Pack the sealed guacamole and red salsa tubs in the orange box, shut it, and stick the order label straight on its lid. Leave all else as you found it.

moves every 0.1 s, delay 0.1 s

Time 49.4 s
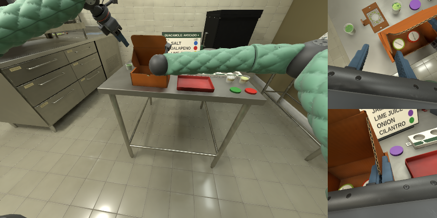C539 R508558425519530594598503479003e619527341 L452528423531580551563523426057e340530322

L513480506488522516500
L519484508488522515500
L524486509489522515500
L527487510489521516500
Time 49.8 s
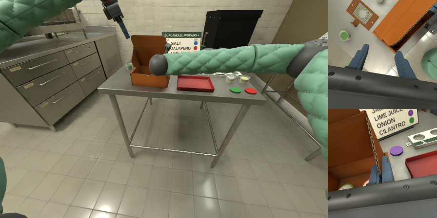C539 R508558425519530594598503479003e619527341 L458521426524593527530519406057e354521334

L527487510489521516500e557477534
L528488510489522515500e559476530
L525493508490520514500e554470520
L524509501493514510500e538472509
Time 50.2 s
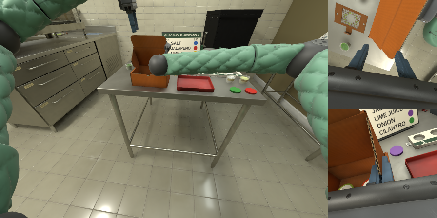C539 R508558425519530594598503479003e618527341 L468516430508600505496506400057e375510346

L521525494497508506500e519488505
L512533490e503508506
L505534491e497517507
L501533492e495518506
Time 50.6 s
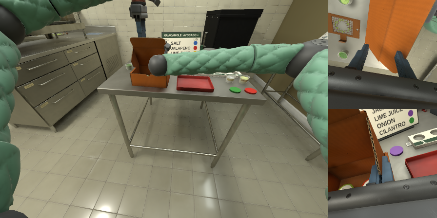C539 R508559425519529594598503479003e618527341 L475527428500600500485500401057e383503348

L501532494500500500500e495518505
L501531497
L502528501
L502526502
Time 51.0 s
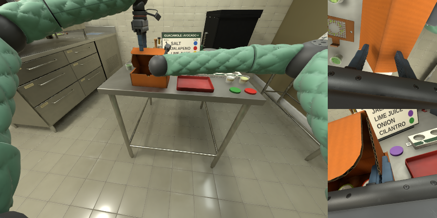C539 R508559425519529594598503479003e618527341 L475539427500600499485499401057e379509348

L502521502
L501513501
hold
hold
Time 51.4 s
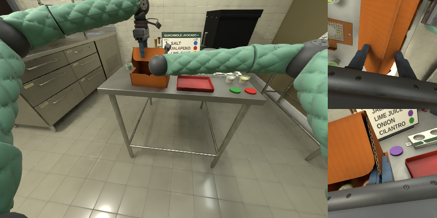C539 R508559425519530594598503479003e618527341 L475547428500600499485499401058e378513349

hold
R500498498501500501526
hold
hold
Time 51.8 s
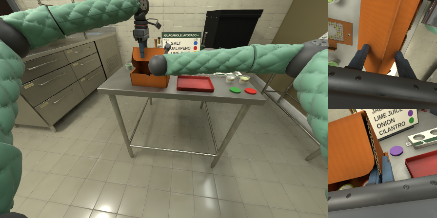C539 R508559425519529594598503479015e618527341 L475547428500600499485499401058e378513349

R501499499
R500497491
R497492476
R496486462500500499500e500492498
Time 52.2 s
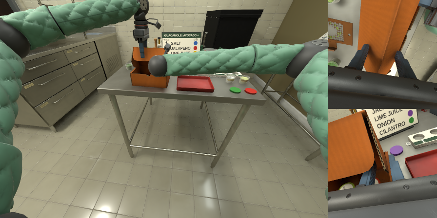C539 R507558423519529594598504479029e618527341 L475547428500600499485499401058e378513349

R499484454500499498500e504487495
R513485458499498494500
R533489470497496489500
R549492484496495484500e544486471 L501500499502500500500
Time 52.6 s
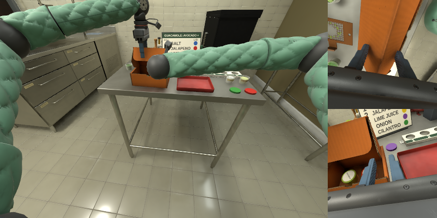C539 R510553406518529594598497482029e622521338 L476547428500600500485500401058e379513350

R555495494496494482500e547487466 L501502497505500500500e498502500
R554497505497494482500e544490467 L500505494509500499500e490503495
R549499516497494483500e537495471 L499508491513499498500
R545501525496494483500e530498475 L499511490516499497500
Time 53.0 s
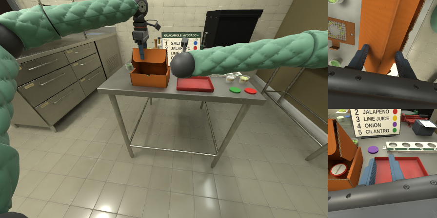C539 R531551405518529594595471491029e640514324 L475548427501600509485509402058e375513348

R543502529496494484500e524500479 L499512490517500498500
R543503532497494484500e522501481 L499514490518500498500
R543503532497494484500e517500484 L499514491519500497500
R543503532497494484500e514500486 L500514492518500497500
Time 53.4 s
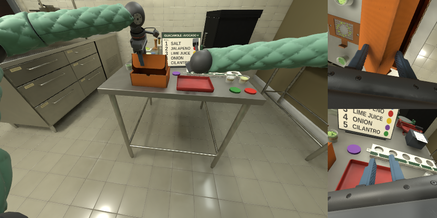C539 R550553418516530594586449501029e651512313 L474554423505594534486535407058e364516342

R543502532497494484500e512500487 L500513493517500498500
R543502532497494484500e509500490 L500512494514500498500
R543503532497494484500e507500492 L500509496510500498500
R543502532497494483500e505499494 L500505498507500499500
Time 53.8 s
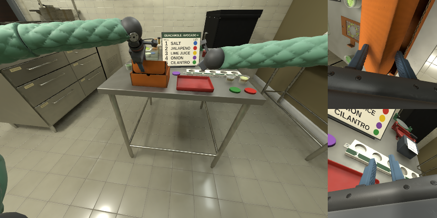C539 R568555432516531594571430512029e658511306 L474559421508583555488555418058e356520337

R542502531497495484500e502499497
R543502532497495484500e500498499 L500500499
R543502531497494484500e498497501
R542502531497494483500e496497503
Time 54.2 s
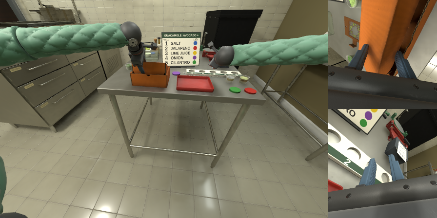C539 R586556446515532593551417520029e660509302 L474560420508581558488559420058e354522336

R542502532496494483500e495500506
R542503532496494484500e498512509
R542502531497494484500e498514510
R543504531497494484500e497518513
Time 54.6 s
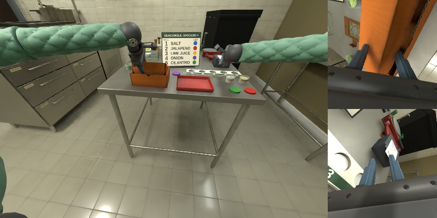C539 R604558460515534593528408529029e660509302 L474561420509581558488559420058e354522336

R541503532497494483500e493515516
R532510527498496487500e494522517
R518517521e493526519 L500499499
R507518512e493523517
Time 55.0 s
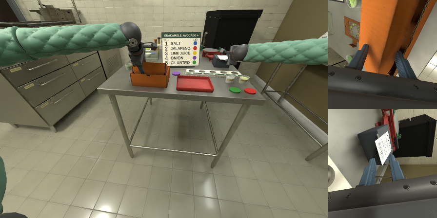C539 R620562472515535593506406534029e660515306 L474561420508581558488559420058e354522336

R501507504
hold
hold
hold
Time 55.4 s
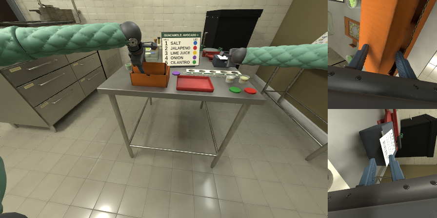C539 R621565475516534593506406534029e659520308 L474560420508581558488559420058e354521336

hold
hold
R498499499
hold
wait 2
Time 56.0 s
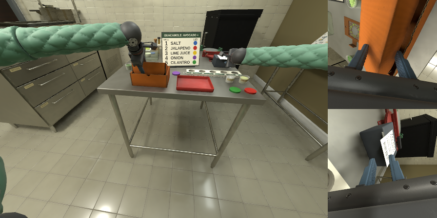C539 R620566475516534593506406534029e659520308 L474560420508581558488559420058e354521336

R502500507500500499500 L500501496495500500506
R503502514 L499503493490500501500
R502502517 L499503493484500502500
R502499515 L499502494480500503500
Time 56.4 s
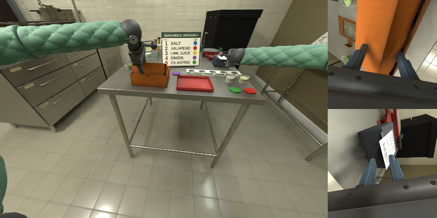C539 R621567479516534593505406534029e657521310 L474561419508586551487551415064e355521336

R502497514 L499501494478500503500
R502498512 L499502494477500503497e523496517
R500498507 L499505494477500503500
L500506495480500503500
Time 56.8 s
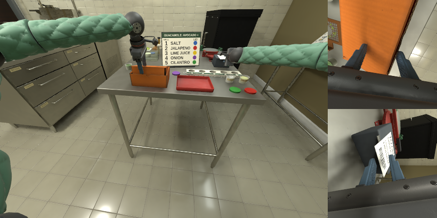C539 R622567485516534593505406534029e653521315 L473562417503598521486521403063e361519341

L500509496485500502500
L500509498489500502500
L499508498493500501500
L499506499
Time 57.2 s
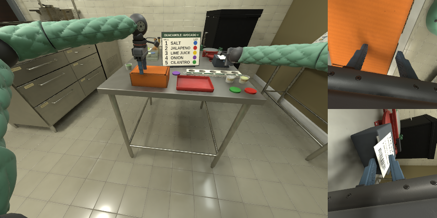C539 R622567485516534593505406534029e653521315 L473565416500600501485501401062e367520345

L499503499500500500503
L499498499
L498486500500499500500
L497475503500496500500e509490503
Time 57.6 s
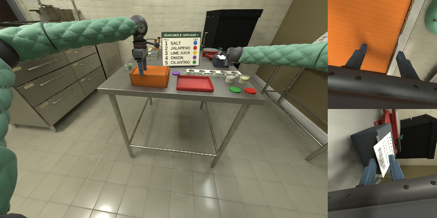C539 R622567485516534593505406534029e653521315 L473566416500600500485500401065e367521346

L494477507500485500500e508490502
L491485511500474500500e507494503
L489492515500469499500e506497503
L488494516501468499500
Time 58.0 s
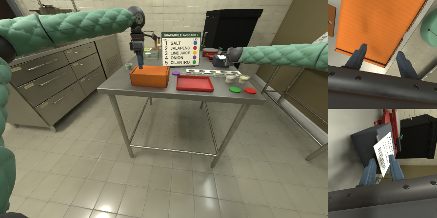C539 R622567485516534593505406534029e653522315 L470558420500600500511500401065e368516345

L487495516501467500500
L488494516501467500500
L488493517501468499500e508498505
L488494516501468499500e508496504
